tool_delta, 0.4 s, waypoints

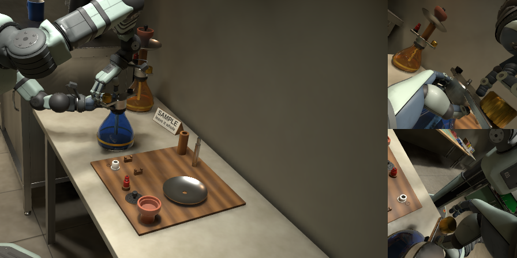R -204 632 1341, 0 100 0, -69 0 -72, 56, tips 13 5 104, 20 73 105, 5 73 105, -8 33 55. L -170 678 1397, 92 0 -40, -40 1 -92, 50, tips 14 -6 104, 19 -69 105, 3 -69 105, -10 -66 102. Base. Camera 834, 7 46 88, 99 -15 0

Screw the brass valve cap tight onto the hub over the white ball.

R501497499500500423501t500500500i500500500m500500500r500500500 L495500499500499499485t501463491i499519497m499511497r500505499 B500500500
